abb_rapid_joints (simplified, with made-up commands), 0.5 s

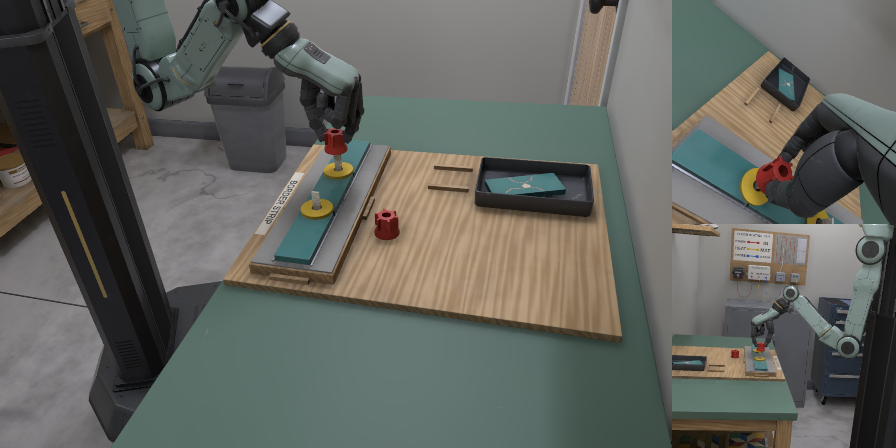R joints 49 0 131 15 -96 -19, 409 -275 120, 0 0 -100, 91 -41 0, 11, tips 20 35 148, 21 76 150, 8 55 75, -14 52 67. Torso joints 688. Camera 328 -1161 555, 6 82 -57, 99 -13 -7
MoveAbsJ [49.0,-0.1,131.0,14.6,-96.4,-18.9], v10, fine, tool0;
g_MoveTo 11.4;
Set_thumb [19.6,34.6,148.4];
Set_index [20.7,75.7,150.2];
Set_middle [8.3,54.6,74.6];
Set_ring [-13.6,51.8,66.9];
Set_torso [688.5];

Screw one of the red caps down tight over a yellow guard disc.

MoveAbsJ [49.5,-2.5,129.8,15.4,-91.8,-20.1], v40, fine, tool0;
g_MoveTo 0.0;
Set_thumb [20.6,43.2,146.4];
Set_index [21.6,66.9,147.3];
Set_middle [8.2,54.2,75.0];
Set_ring [-13.6,51.7,66.8];
